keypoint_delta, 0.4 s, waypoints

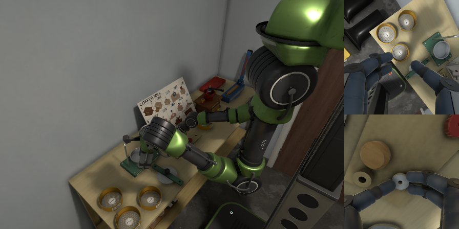R 32 948 866, 0 100 0, 100 0 -1, 15, tips 0 -17 129, 12 15 130, -12 15 130. L -115 609 505, -29 96 6, -15 -10 98, 30, tips 0 24 146, 12 -23 147, -12 -23 147. Base. Camera 1765, 0 62 78, 100 1 0

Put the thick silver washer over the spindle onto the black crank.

R530433531495496508465500508t500503499i500498499m500498499 L500500500499499504501500495t500500500i500500500m500500500 B500500500
